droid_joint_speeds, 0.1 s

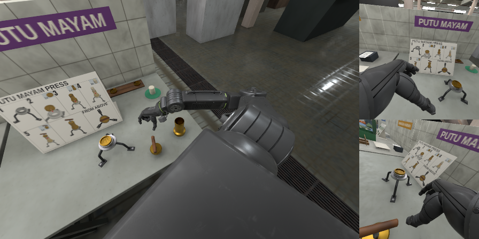R joints 7 63 -26 132 51 -47 38, 416 -170 146, 0 37 -93, 94 32 13, 40, tips 13 3 105, 13 75 105, 5 36 62, -9 34 55, -18 33 50. L joints 22 101 -34 126 109 -20 38, 442 271 281, 6 -71 -71, -100 -9 1, 81, tips 13 10 103, 18 -89 104, 3 -90 105, -11 -90 102, -24 -88 86. Torso joints 789. Base. Camera 101 -53 628, 38 -42 -82, -74 -68 0

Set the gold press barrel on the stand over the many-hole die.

[-0.25, 0.90, 0.02, 0.06, 0.68, 0.53, -0.85, 0.50, 0.000, 0.000, 0.000, 0.000, 0.000, 0.000, 0.000, 0.000, 0.000, 0.000, 0.000, 0.000, 0.000, 0.000, 0.000, 0.00, 0.00, 0.00, 0.00, 0.00, 0.00, 0.00, 0.00, 0.000, 0.000, 0.000, 0.000, 0.000, 0.000, 0.000, 0.000, 0.000, 0.000, 0.000, 0.000, 0.000, 0.000, 0.000, 0.000, 0.000, 0.000, 0.00]
